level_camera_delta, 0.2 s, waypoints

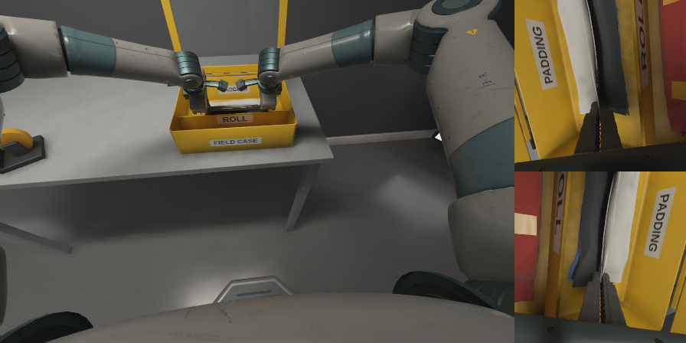R 25 485 657, -5 85 52, -7 -53 85, 3. L -191 485 639, -4 85 53, 7 53 -85, 3. Base. Head -6 54. Camera 1386, 0 82 58, 100 0 0

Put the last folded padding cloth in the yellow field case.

R500499502501500499510 L500498502501500500510
